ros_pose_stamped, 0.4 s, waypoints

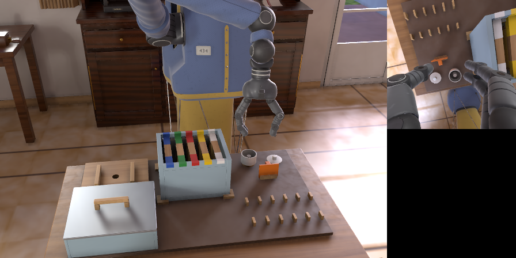R 718 54 197, 22 -4 -97, -26 -96 -2, 71, tips 0 -54 177, 15 39 178, -15 40 178. Base. Camera 1803 -281 893, -84 9 -53, 11 99 -1
pose: {position: {x: 0.7182, y: 0.0537, z: 0.1972}, orientation: {x: 0.985, y: -0.133, z: 0.113, w: 0.006}}
gripper: {position: 0.0712}
thumb: {thumb_x: 0.0000, thumb_y: -0.0539, thumb_z: 0.1770}
index: {index_x: 0.0152, index_y: 0.0394, index_z: 0.1781}
middle: {middle_x: -0.0152, middle_y: 0.0402, middle_z: 0.1781}
base: {forward: 0.0000, left: 0.0000, turn_left: 0.000}

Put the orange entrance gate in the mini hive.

pose: {position: {x: 0.7162, y: 0.0823, z: 0.1770}, orientation: {x: 0.981, y: -0.154, z: 0.119, w: 0.005}}
gripper: {position: 0.0425}
thumb: {thumb_x: 0.0000, thumb_y: -0.0353, thumb_z: 0.1770}
index: {index_x: 0.0152, index_y: 0.0274, index_z: 0.1781}
middle: {middle_x: -0.0152, middle_y: 0.0282, middle_z: 0.1781}
